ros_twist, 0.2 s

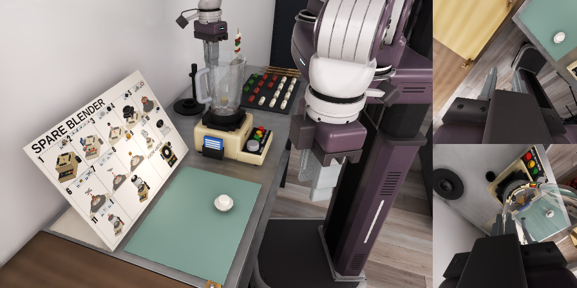R 379 -95 274, -4 8 -100, -68 73 8, 7. L 210 468 310, 0 -1 -100, 20 -98 1, 32. Base. Camera 348 817 632, 2 -81 -58, -100 -2 -1

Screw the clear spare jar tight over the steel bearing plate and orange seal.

right_twist: {linear: {x: 0.003, y: 0.002, z: -0.003}, angular: {x: 0.00, y: 0.02, z: -0.01}}
right_gripper: {position: 0.000}
left_twist: {linear: {x: 0.000, y: 0.000, z: 0.000}, angular: {x: 0.00, y: 0.00, z: 0.00}}
left_gripper: {position: 0.032}
cmd_vel: {linear: {x: 0.000, y: 0.000}, angular: {z: 0.00}}
